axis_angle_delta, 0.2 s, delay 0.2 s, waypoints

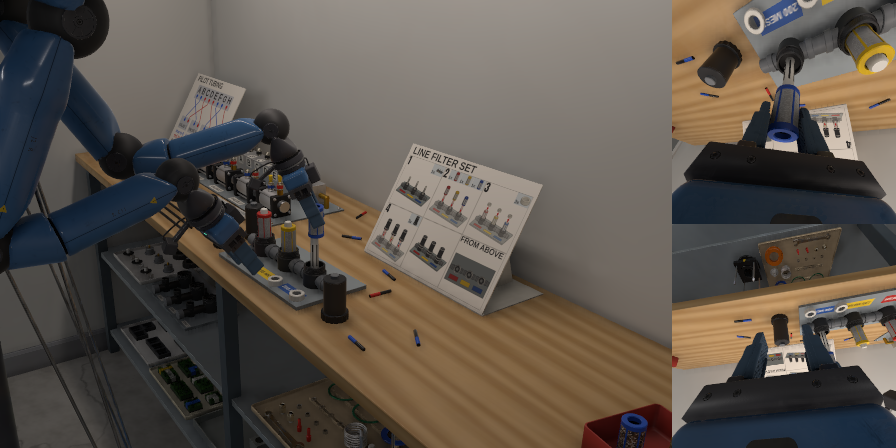R 353 -219 167, 57 0 -82, 0 100 0, 49. L 585 -114 174, 35 -23 -91, 55 84 0, 38. Base. Camera -237 -1327 711, 55 76 -35, 81 -58 0

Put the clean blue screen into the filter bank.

right position: 0.1 0.0 0.0; rotation: 0.63 0.78 -0.01 0.2
left position: -0.2 0.1 -5.7; rotation: 0.46 0.89 0.03 0.8; gripper: 2.7
base: 0.0 0.0 0.0
